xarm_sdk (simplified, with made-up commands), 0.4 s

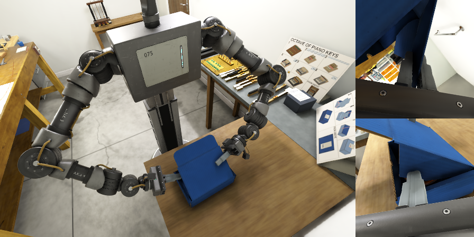R 440 -132 922, 16 93 -32, 98 -17 -1, 0. L 475 48 945, 20 -96 -17, 61 -1 79, 9. Base. Camera 752 -210 1632, -64 24 -73, 44 89 -10
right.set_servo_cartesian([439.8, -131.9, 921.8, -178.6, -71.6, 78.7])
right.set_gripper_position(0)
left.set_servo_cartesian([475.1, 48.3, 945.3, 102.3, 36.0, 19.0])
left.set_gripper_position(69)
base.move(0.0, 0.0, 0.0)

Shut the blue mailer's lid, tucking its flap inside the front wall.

right.set_servo_cartesian([441.4, -152.3, 945.1, -180.3, -67.6, 82.6])
left.set_servo_cartesian([475.2, 48.4, 944.2, 102.3, 36.2, 18.8])
left.set_gripper_position(0)
base.move(-0.1, 0.0, 0.0)
